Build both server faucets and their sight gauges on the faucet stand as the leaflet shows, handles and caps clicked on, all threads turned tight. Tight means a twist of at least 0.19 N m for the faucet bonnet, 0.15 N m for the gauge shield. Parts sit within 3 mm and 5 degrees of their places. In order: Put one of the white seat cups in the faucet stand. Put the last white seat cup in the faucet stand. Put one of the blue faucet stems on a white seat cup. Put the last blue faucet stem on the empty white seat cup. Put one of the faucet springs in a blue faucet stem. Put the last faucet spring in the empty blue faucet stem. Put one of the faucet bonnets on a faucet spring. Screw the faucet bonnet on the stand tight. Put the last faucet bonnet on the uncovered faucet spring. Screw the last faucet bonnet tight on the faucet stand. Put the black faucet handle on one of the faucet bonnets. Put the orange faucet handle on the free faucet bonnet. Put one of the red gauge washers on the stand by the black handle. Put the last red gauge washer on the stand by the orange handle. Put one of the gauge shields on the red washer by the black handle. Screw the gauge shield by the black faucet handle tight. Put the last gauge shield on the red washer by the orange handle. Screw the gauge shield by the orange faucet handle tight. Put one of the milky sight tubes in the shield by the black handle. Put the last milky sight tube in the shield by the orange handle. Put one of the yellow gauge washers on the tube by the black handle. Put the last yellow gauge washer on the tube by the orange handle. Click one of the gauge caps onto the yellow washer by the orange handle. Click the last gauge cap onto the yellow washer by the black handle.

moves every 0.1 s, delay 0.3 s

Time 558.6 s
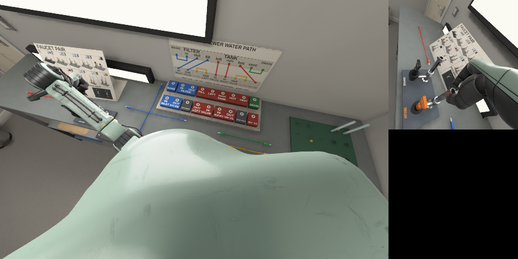C565 R362636359501600503449498586005t519538649i521572650m508553586r486549577e438627291

Rt486505500i512496500
Rt487508500i512493500
Rt494509499i506492499
Rt504511499i498489498
Rt511513498i493486496
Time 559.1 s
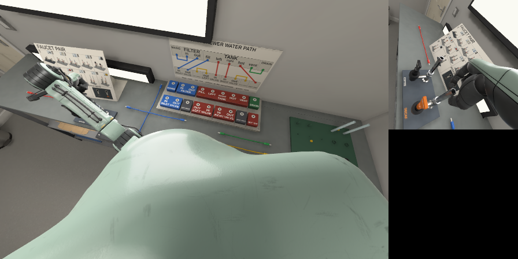C565 R362636359501600503449498586005t509538649i532572650m508553586r486549577e438627291

Rt513513498i494486496
Rt514508499i496491497
Ri495491496
Rt514510497i494490495
Rt514512496i495489494
